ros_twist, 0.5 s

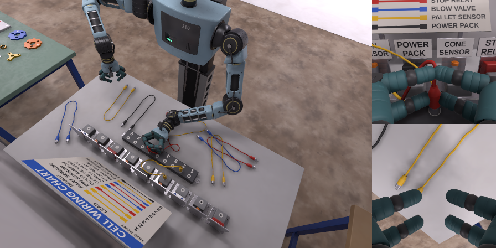R 314 -281 124, 0 0 -100, 76 -65 0, 25, tips 19 -21 109, 19 21 109, -19 21 109, -19 -21 109. L 533 100 72, 100 -2 0, -2 -100 -3, 0, tips 19 6 108, 19 -5 107, -19 -11 108, -19 13 108. Base. Camera 807 419 930, -49 -24 -84, -52 85 6

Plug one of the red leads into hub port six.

right_twist: {linear: {x: 0.000, y: 0.000, z: 0.000}, angular: {x: 0.00, y: 0.00, z: 0.00}}
right_gripper: {position: 0.025}
right_thumb: {thumb_x: 0.000, thumb_y: 0.000, thumb_z: 0.000}
right_index: {index_x: 0.000, index_y: 0.000, index_z: 0.000}
right_middle: {middle_x: 0.000, middle_y: 0.000, middle_z: 0.000}
right_ring: {ring_x: 0.000, ring_y: 0.000, ring_z: 0.000}
left_twist: {linear: {x: 0.002, y: -0.001, z: 0.005}, angular: {x: 0.00, y: 0.00, z: 0.00}}
left_gripper: {position: 0.023}
left_thumb: {thumb_x: 0.000, thumb_y: 0.048, thumb_z: 0.017}
left_index: {index_x: 0.000, index_y: -0.058, index_z: 0.026}
left_middle: {middle_x: 0.000, middle_y: -0.051, middle_z: 0.026}
left_ring: {ring_x: 0.000, ring_y: 0.046, ring_z: 0.025}
cmd_vel: {linear: {x: 0.000, y: 0.000}, angular: {z: 0.000}}
